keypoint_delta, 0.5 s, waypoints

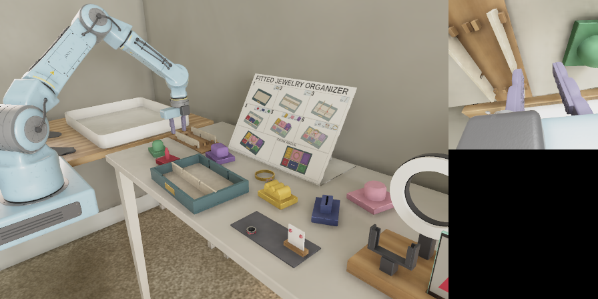R -181 401 1235, 1 100 0, -80 1 -60, 36. Camera 481, -2 37 93, 100 5 0

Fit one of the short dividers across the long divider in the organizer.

R487512578499500501501499500
